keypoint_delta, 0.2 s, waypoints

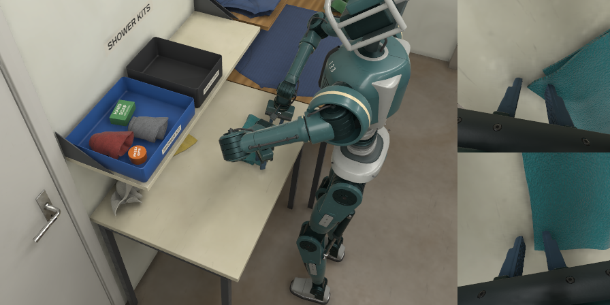R 183 1456 1404, -15 99 3, -96 -15 25, 28. L 113 1458 1208, -2 100 8, -34 -8 94, 36. Base. Camera 2255, -1 76 65, 100 1 0

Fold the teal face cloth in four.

R499500500496499502504501500 L499501501503500496499500505
